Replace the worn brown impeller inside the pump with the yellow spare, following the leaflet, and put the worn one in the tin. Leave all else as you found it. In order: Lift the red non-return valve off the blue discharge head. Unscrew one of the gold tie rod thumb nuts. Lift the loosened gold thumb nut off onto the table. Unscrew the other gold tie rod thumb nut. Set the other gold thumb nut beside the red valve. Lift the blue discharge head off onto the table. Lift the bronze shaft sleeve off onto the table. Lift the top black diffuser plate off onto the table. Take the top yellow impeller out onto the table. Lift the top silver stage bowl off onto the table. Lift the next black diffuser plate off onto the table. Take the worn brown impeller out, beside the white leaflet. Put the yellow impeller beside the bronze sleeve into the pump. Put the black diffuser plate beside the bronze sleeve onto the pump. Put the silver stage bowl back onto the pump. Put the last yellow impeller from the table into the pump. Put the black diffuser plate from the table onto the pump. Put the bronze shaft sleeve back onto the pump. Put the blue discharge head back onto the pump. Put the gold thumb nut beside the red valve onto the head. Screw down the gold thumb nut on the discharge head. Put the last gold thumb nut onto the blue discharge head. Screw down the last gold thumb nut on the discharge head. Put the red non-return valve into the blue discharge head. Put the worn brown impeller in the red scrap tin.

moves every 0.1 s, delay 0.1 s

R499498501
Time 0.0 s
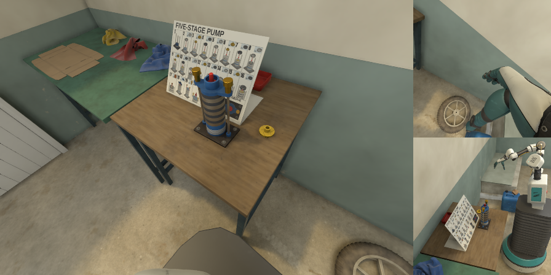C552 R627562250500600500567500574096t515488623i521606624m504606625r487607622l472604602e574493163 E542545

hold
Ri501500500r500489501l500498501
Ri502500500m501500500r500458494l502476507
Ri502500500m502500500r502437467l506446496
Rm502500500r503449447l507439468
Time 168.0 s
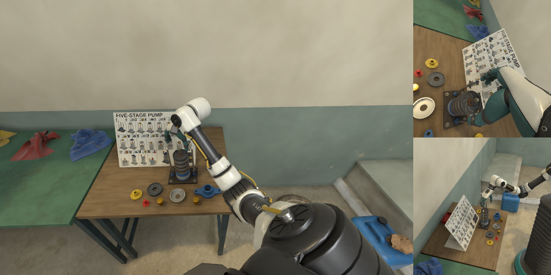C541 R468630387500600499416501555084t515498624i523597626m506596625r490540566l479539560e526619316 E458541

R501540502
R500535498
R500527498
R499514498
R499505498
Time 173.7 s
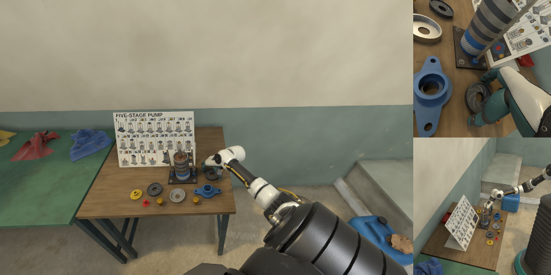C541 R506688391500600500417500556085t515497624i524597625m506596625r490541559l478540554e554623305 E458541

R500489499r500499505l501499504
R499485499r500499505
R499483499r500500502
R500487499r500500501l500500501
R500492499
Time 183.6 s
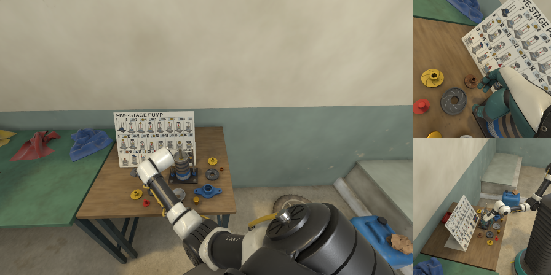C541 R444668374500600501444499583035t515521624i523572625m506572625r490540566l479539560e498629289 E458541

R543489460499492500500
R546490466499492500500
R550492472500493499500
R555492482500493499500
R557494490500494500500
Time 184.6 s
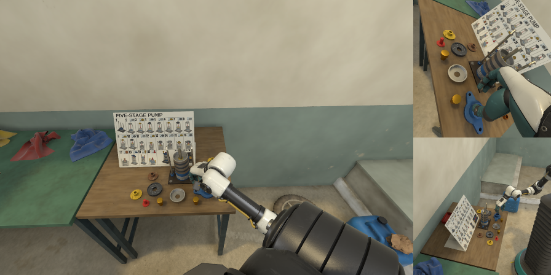C541 R496662360500600500428500569035t515521624i523572625m506572625r490540566l479539560e570624288 E458541

R546500527500497500500
R544501533500497500500
R539504541500497500500
R531506547500497499500
R520509551
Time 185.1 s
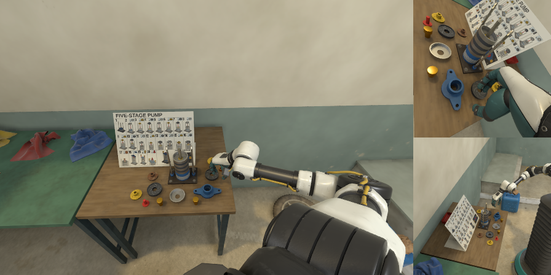C541 R515664374500600500425500566035t515521624i523572625m506572625r490540566l479539560e589596303 E458541

R509511551501498500500
R496514549501498500500
R488515547
R480515544
R477514542500499499500
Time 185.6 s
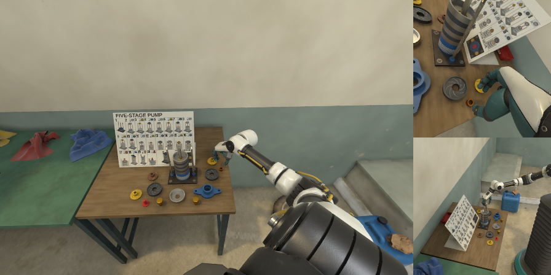C541 R517670399500600500423500564035t515521624i523572625m506572625r490540566l479539560e569611310 E458541

R476513536
R479510528
R485506517
R492501507
hold
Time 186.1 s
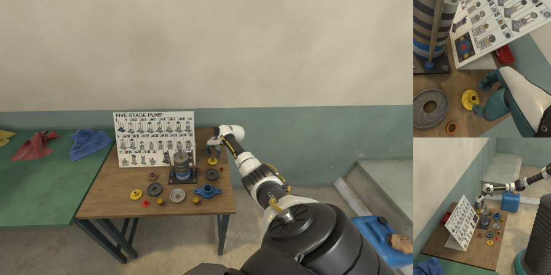C542 R508676414500600499422500563035t515521624i523572625m506572625r490540566l479539560e540612323 E458541

hold
hold
hold
hold
R499497498
hold
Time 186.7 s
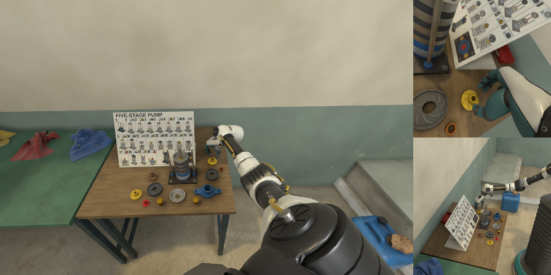C541 R508676414500600500422500563035t515521624i523572625m506572625r490540566l479539560e538612323 E458541

hold
hold
R500506498t500502500i500499500m500499500
R499515499t500506499i500497499m500497499r500500498l500501498
R498520499t500502500i500499500m500499500r501500500l500501500
R499518499t500505499i500497499m500497499r500500498l500500499
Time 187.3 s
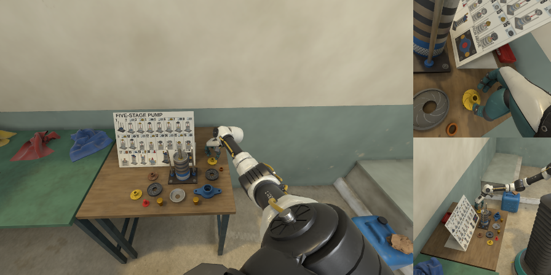C541 R508680414500600500422500563032t515523624i523570625m506571625r490540566l479539559e536611324 E458541

R500511498t500500501i500500501m500499500r500500501l500500501
Rt500504500i500498500m500498500r500500498l500500499
Rt500497501i500501501m500501501r500500501l500500501
Ri500501500r500500501
Rt500497500
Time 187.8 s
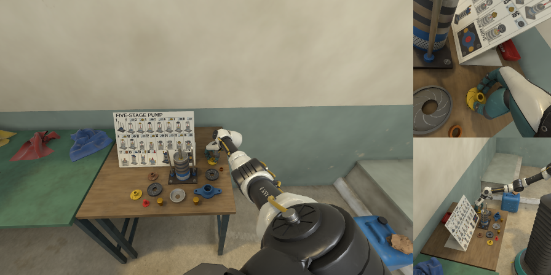C542 R508685415500600500422500563027t515527624i523569625m506568625r490540564l479539559e532609326 E458541

hold
hold
R500497497
hold
hold
hold
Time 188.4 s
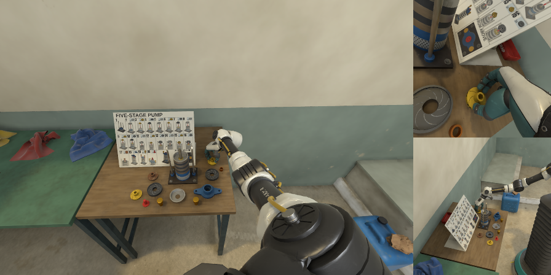C541 R508685414500600500422500563031t515524624i523570625m506569625r490540566l478539560e532609326 E458541

Rt500506500i500494500m500494500
Rt500512500i500488500m500488500
Rt500509500i500491500m500492500
Rt500505499i500497499m500497499l500500499
Rt501511496i499497498m500496497r500500497l500500497
Rt502517494i499493497m500493496l501500497
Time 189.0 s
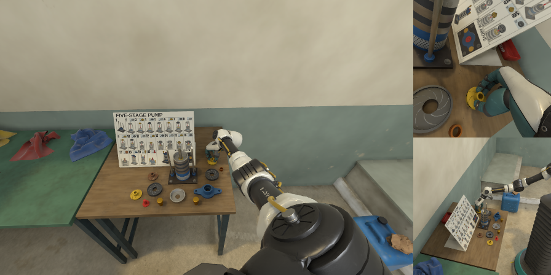C541 R508685415500600500422500563016t515531624i524562625m506562626r490540566l478539559e532609326 E458541

R500496498m500492496r500500497
R499488498t501515495i499491497m499491496r500500497l501501498
R499477497t501515495l501501498
R494464495r500500497l500500498
R488454493m500492497r500500497l500500498
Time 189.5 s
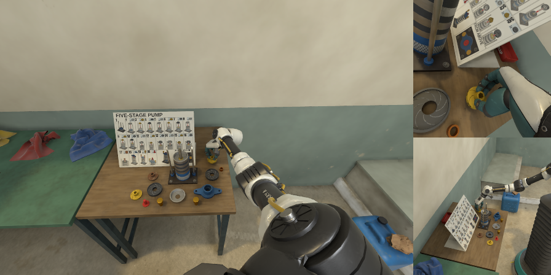C542 R508680414501600500422500563013t516533624i524561625m505561625r490540561l479540555e535611324 E458541

R482449492
R479449491t501516495r500501497l500501498
R476449489
R474450489
R472451489r499501499l500501499
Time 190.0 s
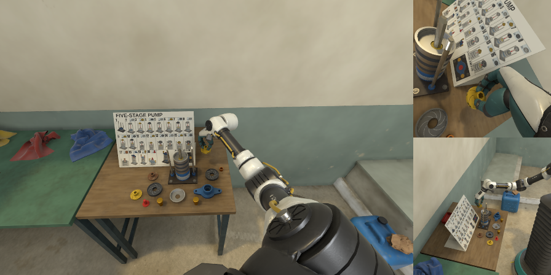C541 R498656411501600500422500563013t516533624i524561625m506561625r490541557l479541552e542613321 E458541

R472452488
R471454486
R469456484500501501500r500501499l500500499
R468461479
R467466474
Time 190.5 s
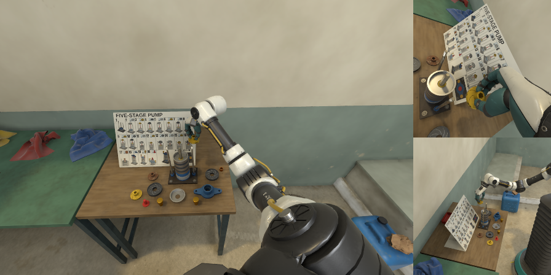C541 R481631403500600501423500564013t516533624i524561625m506561625r490542556l478542551e534613323 E458541

R467482467
R470498464
R479512471
R489514483
R496510493
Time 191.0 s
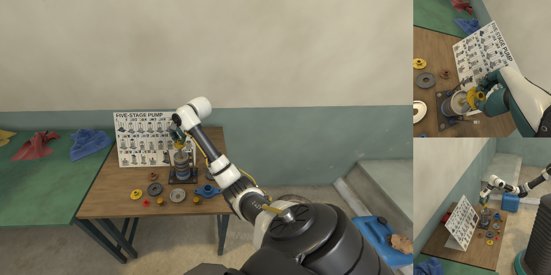C541 R470630391500600500423500564013t516533624i524561625m506561625r490542556l478542551e525619317 E458541

hold
hold
hold
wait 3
R500499499
hold
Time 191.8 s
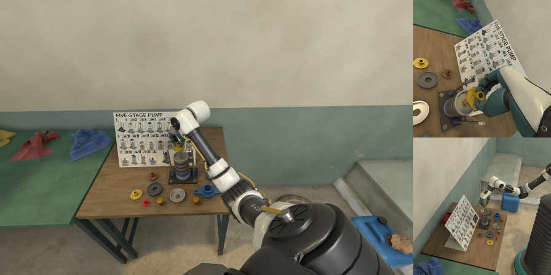C541 R469632390500600500423500564013t516533624i524561625m506561625r490542556l478542551e524620315 E458541

hold
hold
R501499498500492500500
R502501498501486501500
R502508499501488501500
R501517499
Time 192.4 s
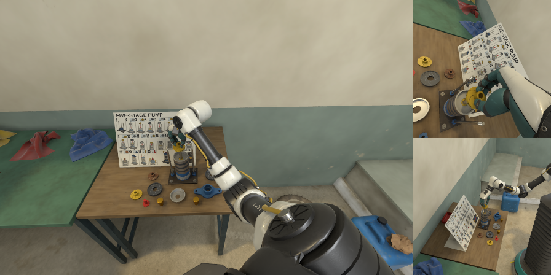C541 R470633390499600501416499554013t516533624i524561625m506561625r490542556l478542551e528620316 E458541

R499524498
R499528498t500516495r500501500
R500527499
R500523499
R500516499
